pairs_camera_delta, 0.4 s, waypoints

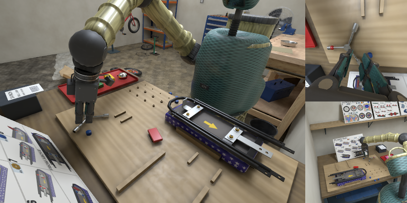R -228 43 526, -31 75 58, 35 66 -67, 29. Camera 415, 5 -83 -56

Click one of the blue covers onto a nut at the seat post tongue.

position x=+14 y=+20 z=-16 rotation rx=+1.2 ry=-12.1 rz=-24.8
